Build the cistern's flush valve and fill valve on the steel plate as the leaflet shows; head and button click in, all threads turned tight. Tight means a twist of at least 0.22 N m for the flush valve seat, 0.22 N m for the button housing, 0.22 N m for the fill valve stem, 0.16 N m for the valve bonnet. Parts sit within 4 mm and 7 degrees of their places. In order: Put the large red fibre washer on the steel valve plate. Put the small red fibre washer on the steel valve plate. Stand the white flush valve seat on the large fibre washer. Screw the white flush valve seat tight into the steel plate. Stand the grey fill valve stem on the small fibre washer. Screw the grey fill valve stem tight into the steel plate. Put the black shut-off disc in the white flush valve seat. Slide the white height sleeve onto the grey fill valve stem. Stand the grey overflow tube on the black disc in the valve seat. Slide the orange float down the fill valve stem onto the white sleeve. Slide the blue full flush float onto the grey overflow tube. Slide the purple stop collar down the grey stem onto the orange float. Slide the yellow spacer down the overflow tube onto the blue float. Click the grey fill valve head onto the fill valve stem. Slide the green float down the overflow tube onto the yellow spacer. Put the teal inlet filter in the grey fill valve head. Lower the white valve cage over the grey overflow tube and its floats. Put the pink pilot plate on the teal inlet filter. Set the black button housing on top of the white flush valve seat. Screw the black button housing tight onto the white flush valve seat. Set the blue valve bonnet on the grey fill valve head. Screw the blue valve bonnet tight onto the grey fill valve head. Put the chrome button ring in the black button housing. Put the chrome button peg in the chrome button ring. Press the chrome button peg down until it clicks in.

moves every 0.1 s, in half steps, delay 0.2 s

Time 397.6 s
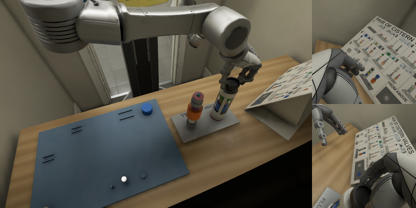C552 R559595347500600499590501543054t513516634i525586635m507586635r489544571e451532332 L592614400523546414403500474104t509510633i525388635m506387635r489387631e543610520

R498496502502406500500
R500496504502398502500e602512544
R500498504500394502500
R500496504500394502500e628486569
R498496504500406502500
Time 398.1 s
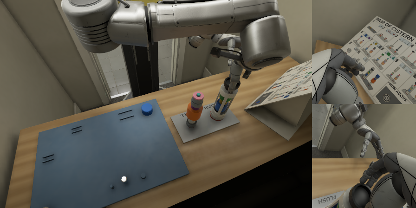C552 R559595347501600500529500596054t513516634i525586635m507586635r489544571e471536340 L592614400523546414403500474104t509510633i525388635m506387635r489387631e543610520

R496496504500424502500
R494498504500454502500
R494498502498480502500
R496498502
hold
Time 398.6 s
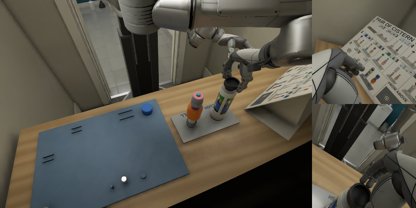C552 R559595348501600501474499597054t513515634i525586635m507586635r489544571e488534352 L592614400523546414403500474104t509510633i525388635m506387635r489387631e543610520

hold
hold
hold
Re504520506
Re504536508
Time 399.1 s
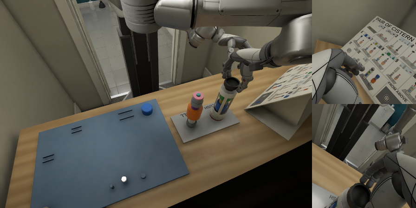C552 R559595348500600500474500597054t513515634i525586635m507586635r489544571e489534352 L592614400523546414403500474104t509510633i525388635m506387635r489387631e543610520

Re506540510
Re507540514
hold
Re508514508
hold
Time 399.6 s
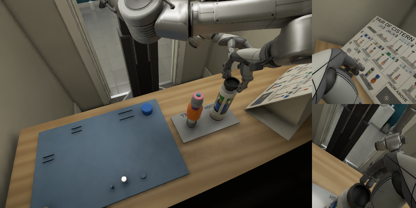C552 R559595348500600500474500597054t513515634i525586635m507586635r489544571e489543354 L592614400523546414403500474104t509510633i525388635m506387635r489387631e543610520

hold
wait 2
Rt501504500i500496500m500496500
Rt501505500m500495500
R496496502t500500499i500496500m500495500e504492500
Rt500499500i500496500m500495500e504488498
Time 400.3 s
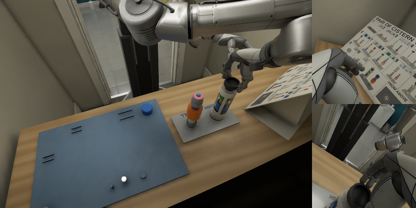C552 R559595348500600500474500597051t513516634i525584635m507584635r489544571e489543354 L592614400523546414403500474104t509510633i525388635m506387635r489387631e543610520

Ri500496500m500495500
Ri500496500m500495500
Ri500496500m500495500
Ri500501500m500495500
Rt500506499i500499500m500498499
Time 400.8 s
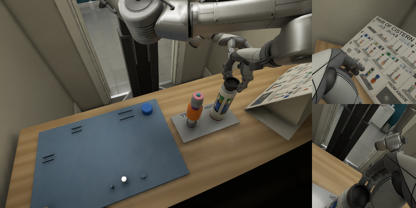C552 R559595348500600500474500597046t513515634i525579635m507576635r489544571e489542354 L592614400523546414403500474104t509510633i525388635m506387635r489387631e543610520

Rt501512498i500496499m500496498r500500498
Rt501516498i499493499m500494497r500500497
Rt501514498m500493498r500500497
R496498502t501515498i499492499m500492498r500500497
Rt501515498r500500497
R496498502500518500500t501515498r500500497e483488483
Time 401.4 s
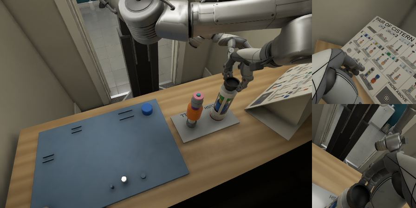C552 R559595348500600500474500597043t513518634i525578635m507575635r489544568e489542354 L592614400523546414403500474104t509510633i525388635m506387635r489387631e543610520

R496498502500546500500t501515498r500501497e454480456
R496500500500576500500t501516498i499494499r500501497e416494439
R494500500500596498500t501516498r500501497
R494500500500608498500t501516498
R492500502502612498500t501516498r500501498
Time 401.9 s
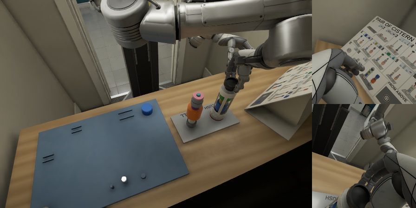C552 R560595347499600499520501598042t513517634i525577635m507575635r489545562e474541343 L592614400523546414403500474104t509510633i525388635m506387635r489387631e543610520

R492500504502610496500t501516498
R492500504500606496500t501516498r500502499
R492500506500602498500t500516498
R494500508502600498500t500515498e448530494
R494500510500600496500t500514498i500492499e472554507
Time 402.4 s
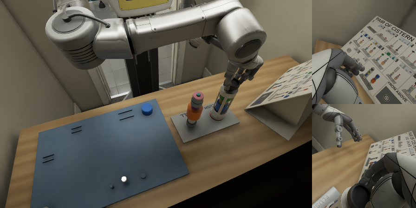C552 R559595346499600499587502548043t513518634i525578635m507576635r489546560e453545334 L592614400523546414403500474104t509510633i525388635m506387635r489387631e543610520

R496500512500604498500t500514498e495562516
R496500512498610498500t500514497m500491497
R498502510498612498500t500514497i499492498
R500502512498612500500t500514498e567536535
R502500512500610500500t501514498m500491498e583510533
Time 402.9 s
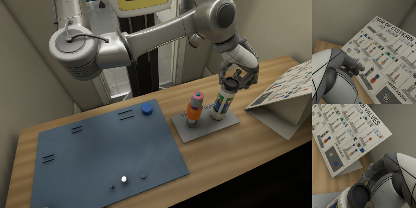C552 R559595346500600500591500459042t513519634i526578636m506577635r489547560e448555336 L592614400523546414403500474104t509510633i525388635m506387635r489387631e543610520

R502500512498598500500t501514498i499492499e583474523
R502500512498582502500t501514498e574446513
R502498512498552502500t501513498m500490497e554450508
R502498510500522502500t501513498e528476505
Rt500512498i499490498m500489496e510494502
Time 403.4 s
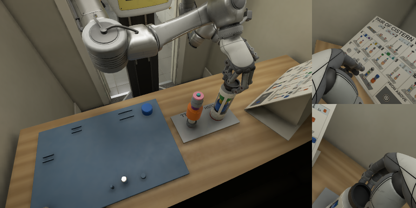C552 R558595346500600500530500405043t514520634i526580636m506578636r489547560e465555342 L592614400523546414403500474104t509510633i525388635m506387635r489387631e543610520

Rt500512498
R502500510500500500500t500511498i499491498m500490497
Rt500505499i500496499m500495499
Rt500499500i500501500m500500501e504486498
Rm500501500
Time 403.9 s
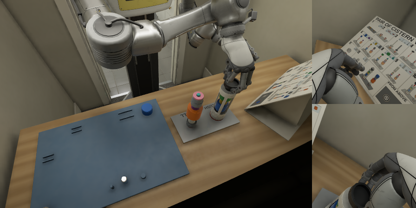C552 R558595347500600499525499403043t514520634i526580635m506579636r489547560e468552342 L592614400523546414403500474104t509510633i525388635m506387635r489387631e543610520

hold
Rt500498500i499500500m500499499
R500498504t500497500i500501500m500499500
Rt499495500i500505500m501503500r500499502
Rt500497500m501504499r500498505
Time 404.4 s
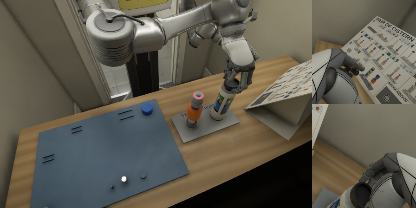C552 R559595347499600499525499403048t513518634i526583636m505583636r489547560e469550342 L592614400523546414403500474104t509510633i525388635m506387635r489387631e543610520

Rt500499500i500502500m501504499r500499506
Rm501502499r500499506
R498498500500482500500i500499500m501500500r500499505e483478485
R496498500500456500500m500499500r500498504
R496498500500426500500r500499503
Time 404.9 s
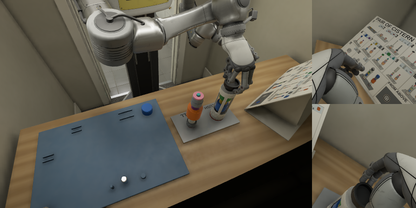C552 R559595348499600500529500404055t513516634i526586636m507587635r489545568e468548341 L592614400523546414403500474104t509510633i525388635m506387635r489387631e543610520

R496498502502406498500
R496498502502394498500m500499500
R496496500502390498500
R496496500502392498500
R498496500502398498500
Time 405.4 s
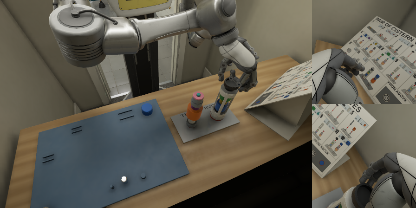C552 R559596348498600499589501455054t513516634i526586636m507586635r489544571e451542333 L592614400523546414403500474104t509510633i525388635m506387635r489387631e543610520

R498496500502406498500
R498494500502416498500
R498496498502424498500
R498496500502426498500
R498496500502418498500
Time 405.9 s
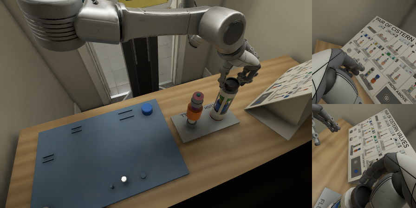C552 R559596347499600499595501532054t513516634i526586636m507586635r489544571e450529331 L592614400523546414403500474104t509510633i525388635m506387635r489387631e543610520

R500496504502410500500
R500496504502402500500
R500496504502394502500e608514548
R498498504502402502500e610494552
R500496506502420502500
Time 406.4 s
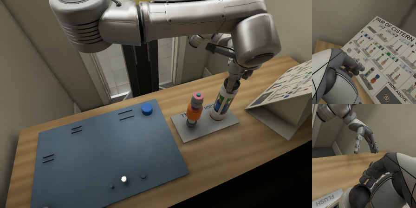C552 R559595347501600499542500591054t513516634i526586636m507586635r489544571e466535338 L592614400523546414403500474104t509510633i525388635m506387635r489387631e543610520

R498496504500448502500
R496496504
hold
Rt500502500
Rt500501500i500499500
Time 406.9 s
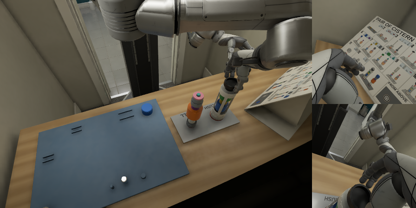C552 R559595348500600500504500600055t513515634i526586636m507586635r489544571e479534344 L592614400523546414403500474104t509510633i525388635m506387635r489387631e544611520

R498498502i500495500m500496500
Ri500495500m500495500
Ri500494500m500495500
Ri500498500m500498500
Rt501513499i499494499m500496499r500500499
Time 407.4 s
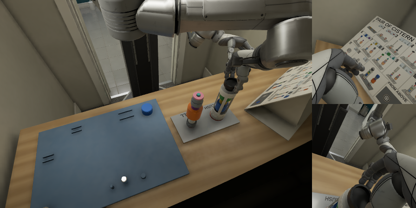C552 R559595348500600500504500600050t513515634i526581636m507581635r489544571e479534345 L592614400523546414403500474104t509510633i525388635m506387635r489387631e544611520

Rt502528495i499488497m500490497r500500497
Rt504541488i498482495m499483494
Rt504541487i498482495r500500497
Rt504543486i498479494m499482494r500500497
Rt504541487m500483494r500500497
